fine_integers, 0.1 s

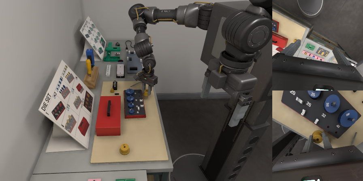R 347 -318 79, 0 0 -100, 54 -84 0, 30. L 370 229 422, 0 0 -100, 0 100 0, 110. Base. Camera 713 523 755, -27 -76 -59, -95 32 2
34714,-31792,7909,-30168,-8758,-56,2987,37031,22946,42165,-19,31414,7,11000,0,0,0

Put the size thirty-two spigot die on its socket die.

39724,-32203,10495,-28650,-12869,-53,0,37073,22962,42168,-24,31413,-3,11000,25,0,0
